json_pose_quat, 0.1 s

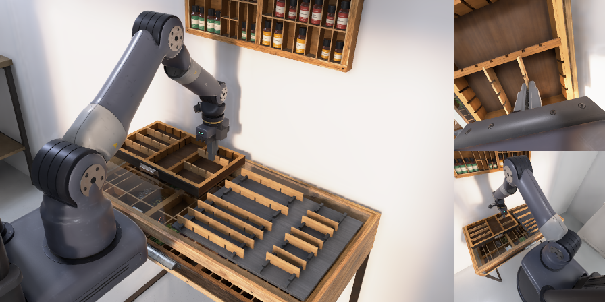R 612 75 43, 0 -1 -100, 100 -1 0, 3. Base. Camera -343 -670 780, 70 50 -51, 60 -80 3
{"arm": {"position": [0.612, 0.075, 0.043], "rotation": [0.003, 0.710, 0.705, -0.001], "gripper": 0.003}, "base": [0.000, 0.000, 0.000]}

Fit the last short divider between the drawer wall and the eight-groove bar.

{"arm": {"position": [0.611, 0.075, 0.031], "rotation": [0.002, 0.710, 0.705, -0.001], "gripper": 0.000}}
